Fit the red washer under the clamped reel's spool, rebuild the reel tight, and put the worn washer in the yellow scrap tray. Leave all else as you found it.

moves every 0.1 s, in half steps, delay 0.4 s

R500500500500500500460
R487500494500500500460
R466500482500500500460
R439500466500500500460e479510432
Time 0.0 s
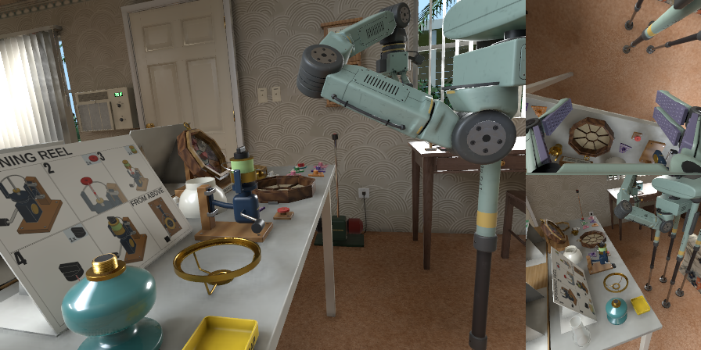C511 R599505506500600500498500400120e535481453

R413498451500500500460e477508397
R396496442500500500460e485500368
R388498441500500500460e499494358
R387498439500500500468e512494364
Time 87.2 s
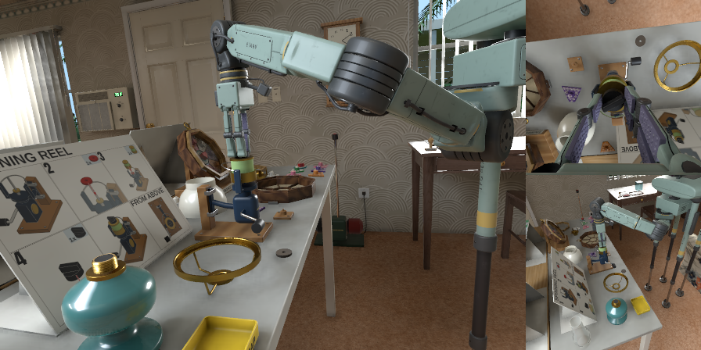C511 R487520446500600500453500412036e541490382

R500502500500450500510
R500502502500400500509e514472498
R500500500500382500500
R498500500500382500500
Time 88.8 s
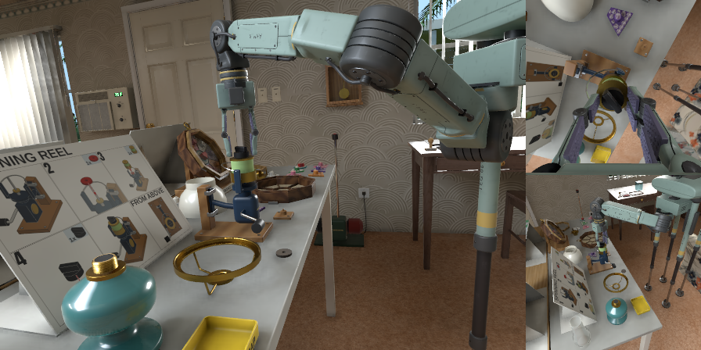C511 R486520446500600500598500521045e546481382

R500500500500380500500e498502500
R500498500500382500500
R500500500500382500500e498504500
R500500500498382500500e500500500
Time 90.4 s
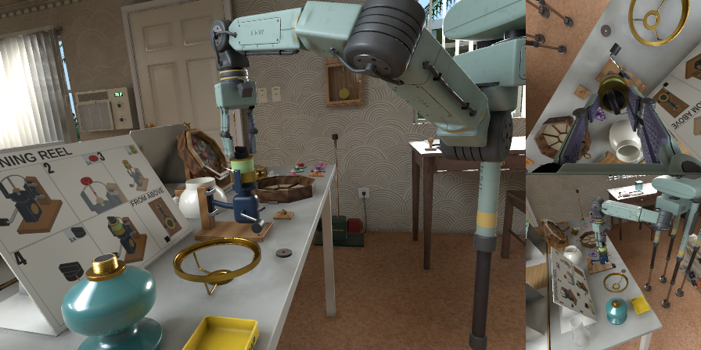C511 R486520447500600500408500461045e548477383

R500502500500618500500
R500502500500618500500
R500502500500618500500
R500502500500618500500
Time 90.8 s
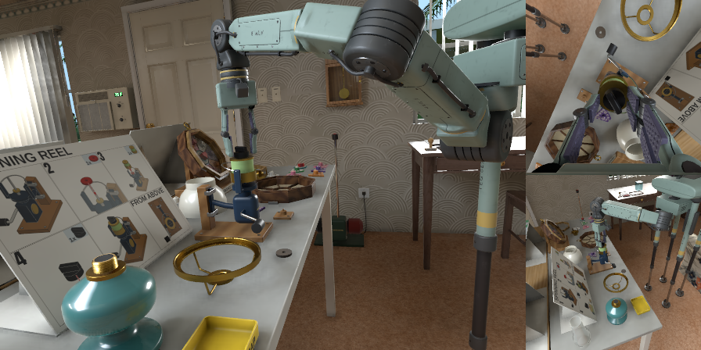C511 R487520447500600500401500485042e548478383

R500502500500620500500
R502502500500620500500e492518499
R502502500500618500500e496506501
R502502500500618500500e498504500
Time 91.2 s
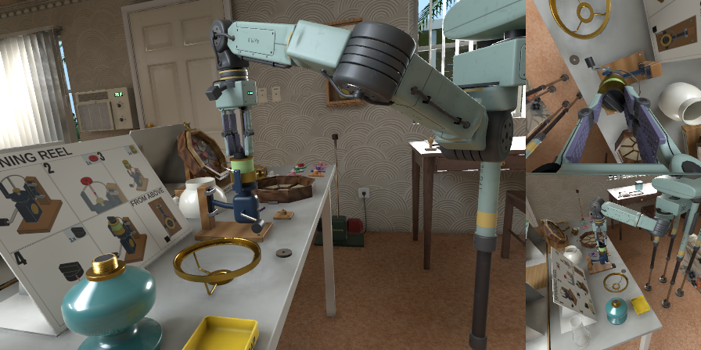C511 R486520446500600500426500567034e544485382

R502502500500618500500e502498498
R502502500500620500500
R502502500500620500500e500500500
R502502500498622498500e500498502
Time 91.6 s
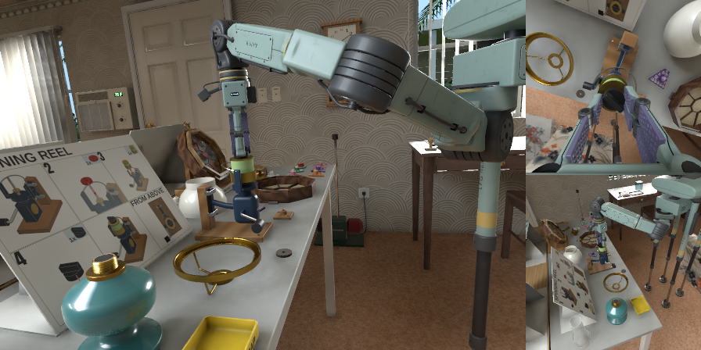C511 R486520446500600500506500600034e542489382

R502502500498620500500e500500500
R502502500500620500500e502498498
R502502498500620498500
R502502498500620498500e502496500
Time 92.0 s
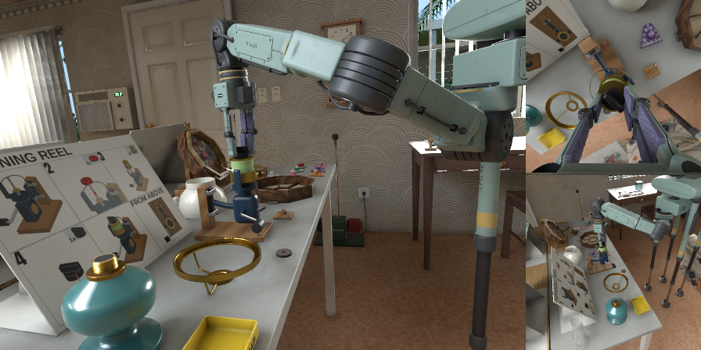C511 R486520447500600500581500558034e542490382

R502502498500620500500
R502502498498618500500e500498500
R502502498498620500500e502496500
R502502498498622500500e500500500
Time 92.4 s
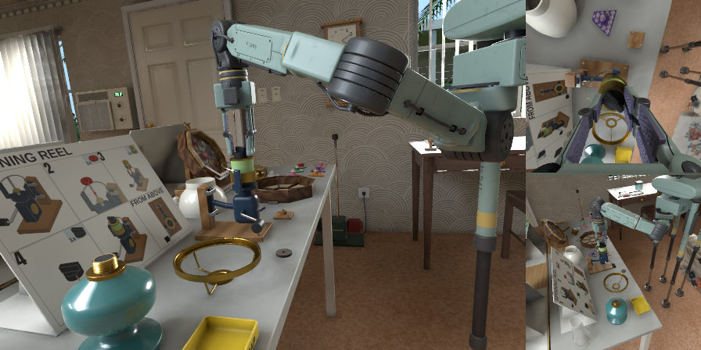C511 R486520447500600500596500473034e541490382

R502502498498620500500e502496500
R502502498498618498500
R502502498498622500500
R500502498498610500500
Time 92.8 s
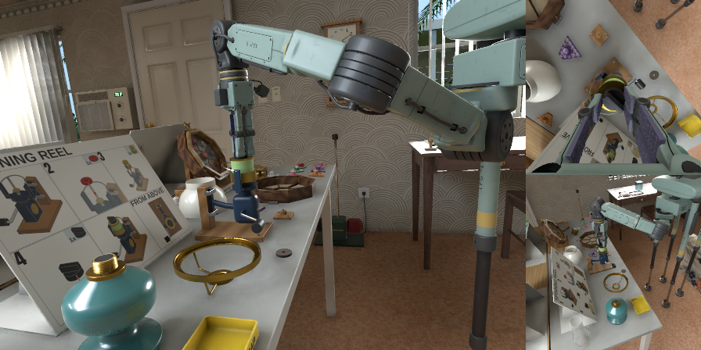C511 R486520447499600500539501408034e542490382

R500502498498570500500
hold
R500502498500504500500
hold
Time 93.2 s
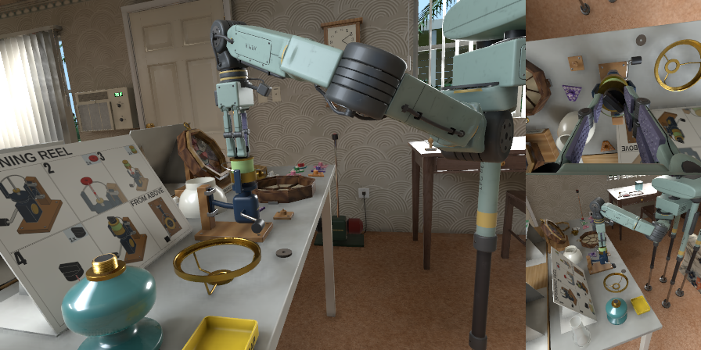C511 R486520447500600501453500412034e541492382

hold
R500502498498498500511
hold
hold
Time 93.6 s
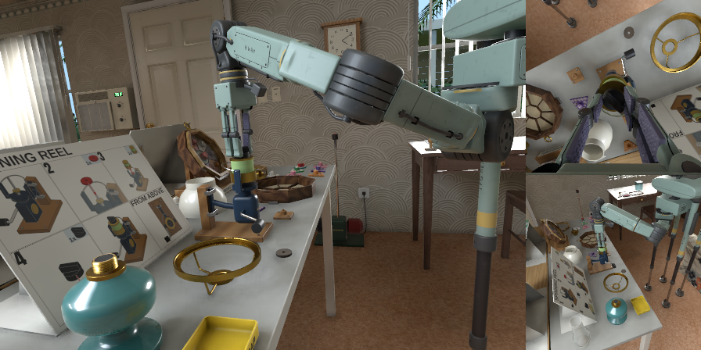C511 R486520447500600500436500423034e539494382

R500500500500500500500
R500500500500498500500
R500500500500482500500
R500498500500462500500
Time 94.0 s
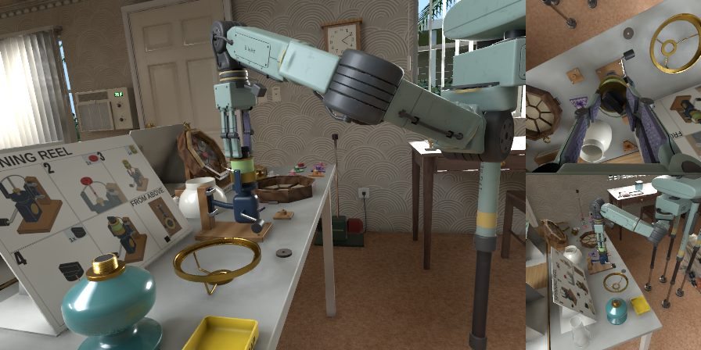C511 R486520446500600500436500423044e540494382

R500498500500432500500
R500498500500404500500e514470498
R500496500500390500500
R500496500500390500500
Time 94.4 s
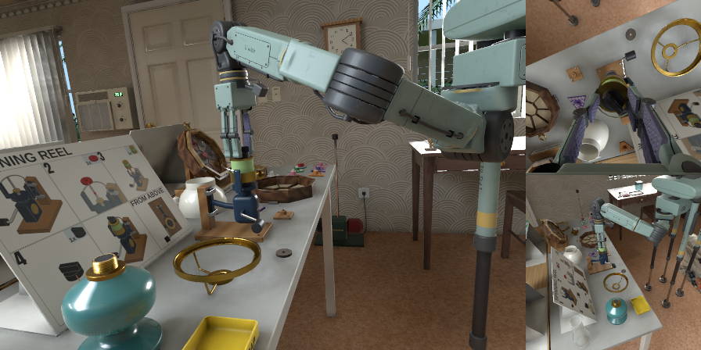C511 R486520446500600500444500417045e540494382

R500498500500388500500
R500498500500386500500
R500496500500388500500
R500496500500388500500
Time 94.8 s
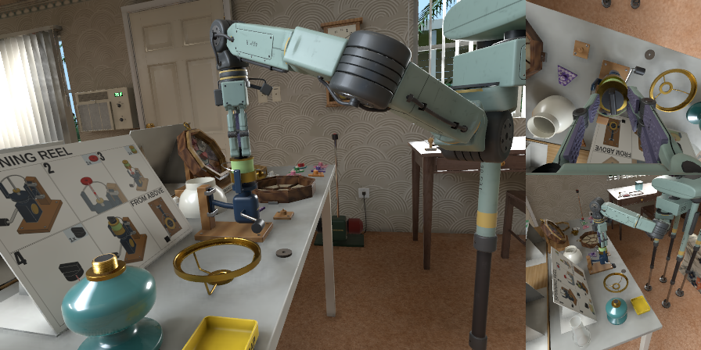C511 R486520446500600500511500401045e542488382

R500498500500390500500e506488501
R500498500500390500500
R500498500500390500500e500500500
R500496500500388502500e500498500
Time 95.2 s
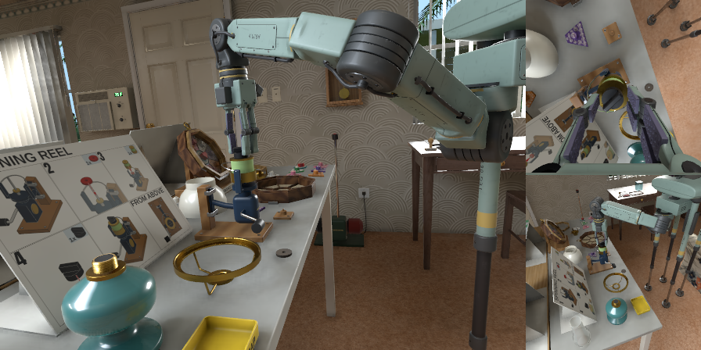C511 R486519446500600500582500442045e545482383

R500496502500388500500e496506499
R500498500500388500500
R500498500500390500500e498502502
R500496500498388500500e500500502
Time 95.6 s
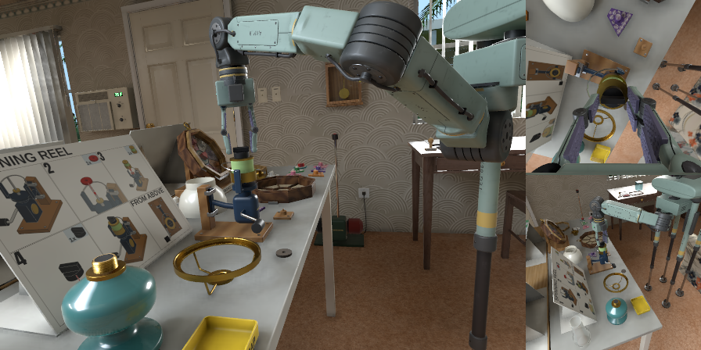C511 R486518446500600500598500521045e547479383

R500498500500390500500e496506501
R500498500500398500500
R500500500500434500500
R500498500500478500500
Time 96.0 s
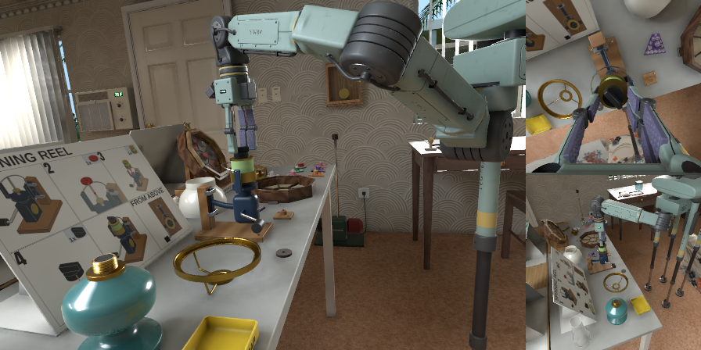C511 R486518447500600500549500587045e547479383

hold
R500500500
R500500500500500500460
R500500500500500500460
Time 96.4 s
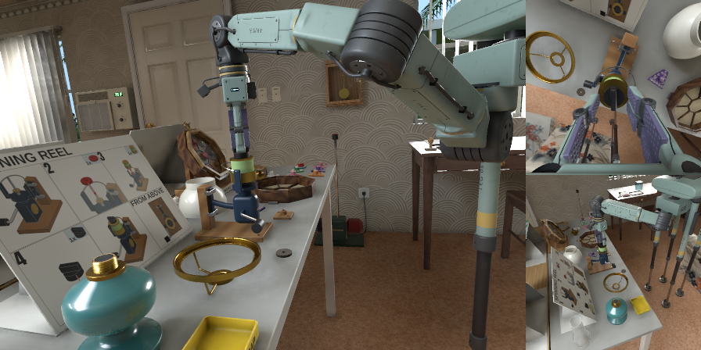C511 R486518446500600500492500600045e547478383

R500500500500500500460
R500500500500500500460
hold
hold
hold
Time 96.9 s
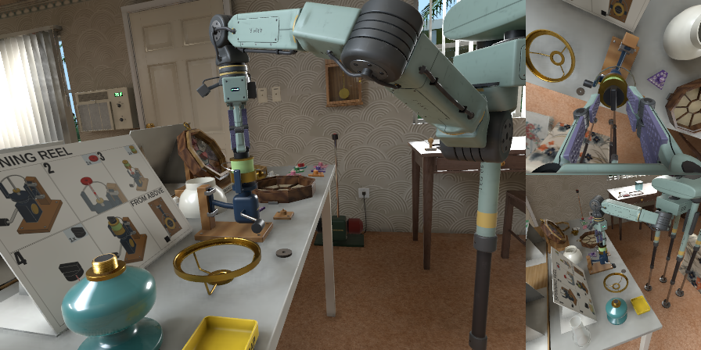C511 R486517446500600500491500600041e547478383

hold
hold
hold
R500500498500508500500
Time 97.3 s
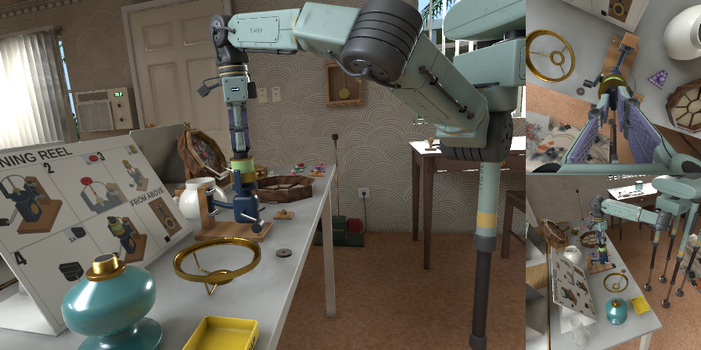C511 R486517447500600500491500600010e547478383

R500500500500548500500
R500500500500590500500
R500500500500608500500
R500500500500612500500
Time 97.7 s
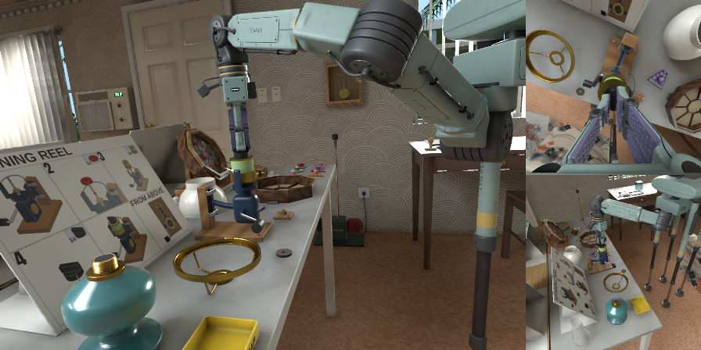C511 R486517447500600500491500600009e547478383

R500500500500614500500
R500500500500612500500
R502500500500612500500e492514499
R502500500500614500500e496506499
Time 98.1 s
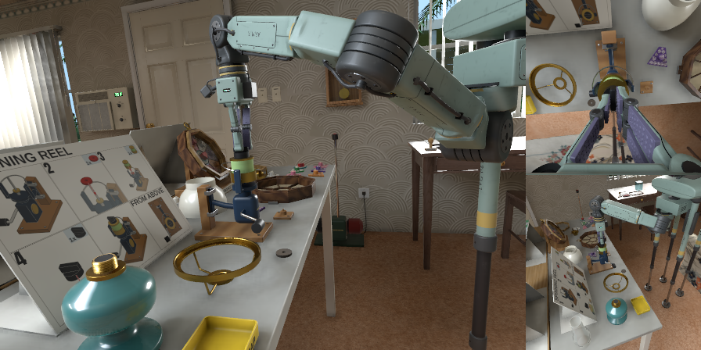C511 R486517447500600500545500589009e545483383

R502500500500614500500
R502500500500614500500e502498500
R502500500500612500500
R502500500500612500500e502498498
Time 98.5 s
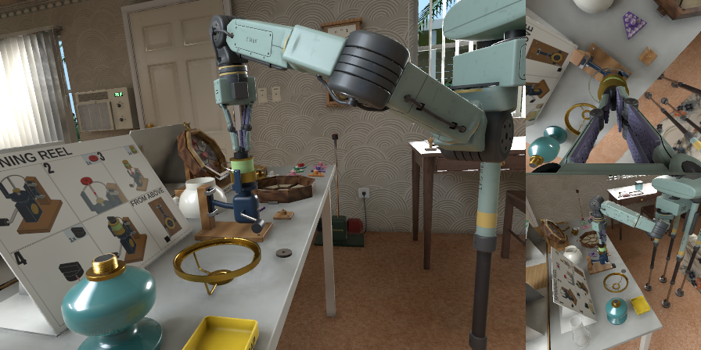C511 R486518446500600500597500525009e542488383

R502500500500612498500e502494500
R502500500500614498500
R502500500500614498500e500498502
R502500500500608500500
